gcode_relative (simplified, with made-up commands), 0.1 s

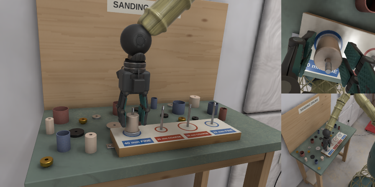R 632 -145 938, 0 0 -100, -40 -91 0, 51. Camera 198 245 1180, 69 -67 -27, -68 -73 5

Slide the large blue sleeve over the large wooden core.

G91 G1 X0.2 Y-0.3 Z9.3
